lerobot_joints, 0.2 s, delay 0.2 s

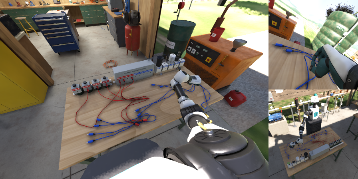R joints 26 37 52 -30 -78 99, 400 -722 65, -1 -44 -90, -29 -86 43, 0, tips 18 39 107, 19 52 108, 7 45 63, -11 43 56, -22 41 51. Torso joints 395. Base. Head -22 48. Camera 71 -35 635, 61 -25 -75, -37 -93 0
{"j1.pos": 25.7, "j2.pos": 37.4, "j3.pos": 51.8, "j4.pos": -30.0, "j5.pos": -77.7, "j6.pos": 98.8, "grip.pos": 0, "thumb_x.pos": 17.8, "thumb_y.pos": 38.7, "thumb_z.pos": 106.6, "index_x.pos": 19.1, "index_y.pos": 52.1, "index_z.pos": 107.8, "middle_x.pos": 6.7, "middle_y.pos": 45.5, "middle_z.pos": 62.9, "ring_x.pos": -10.6, "ring_y.pos": 42.9, "ring_z.pos": 55.8, "little_x.pos": -22.3, "little_y.pos": 41.4, "little_z.pos": 50.9, "t1.pos": 394.9, "forward.pos": 0.0, "left.pos": 0.0, "turn_left.pos": 0.0, "pan.pos": -21.9, "tilt.pos": 48.0}

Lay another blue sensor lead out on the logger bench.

{"j1.pos": 22.4, "j2.pos": 42.7, "j3.pos": 42.2, "j4.pos": -18.0, "j5.pos": -58.6, "j6.pos": 103.0, "grip.pos": 0, "thumb_x.pos": 18.8, "thumb_y.pos": 46.4, "thumb_z.pos": 102.1, "index_x.pos": 20.2, "index_y.pos": 44.6, "index_z.pos": 103.3, "middle_x.pos": 6.6, "middle_y.pos": 45.5, "middle_z.pos": 62.8, "ring_x.pos": -10.8, "ring_y.pos": 43.1, "ring_z.pos": 55.5, "little_x.pos": -22.0, "little_y.pos": 41.4, "little_z.pos": 51.0, "t1.pos": 394.9, "forward.pos": 0.0, "left.pos": -0.2, "turn_left.pos": 0.0, "pan.pos": -21.9, "tilt.pos": 48.0}
